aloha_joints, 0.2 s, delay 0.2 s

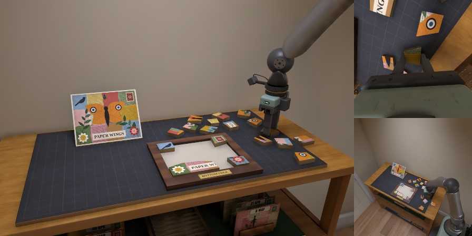R joints 19 21 -13 126 9 34 21, 383 -202 34, 0 0 -100, -86 -51 0, 42. Torso joints 471. Base. Camera 942 545 449, -28 -87 -40, -95 30 1
[0.332, 0.361, -0.230, 2.198, 0.149, 0.599, 0.361, 0.38, 0.471, 0.000, 0.000, 0.000]

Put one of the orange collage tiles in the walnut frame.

[0.310, 0.321, -0.243, 2.175, 0.130, 0.661, 0.396, 0.35, 0.471, 0.000, 0.000, 0.000]
